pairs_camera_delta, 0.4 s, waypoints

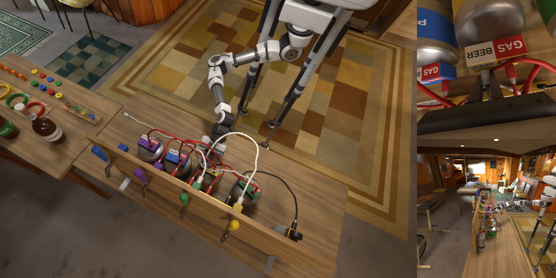R -18 116 921, -41 90 16, 89 43 -17, 15. Base. Camera 1085, 5 -47 -88

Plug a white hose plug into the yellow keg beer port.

position x=-1 y=+14 z=+21 rotation rx=+2.6 ry=+1.7 rz=-0.8 grip=-15 | base forward=+0 left=+0 turn_left=+0.0
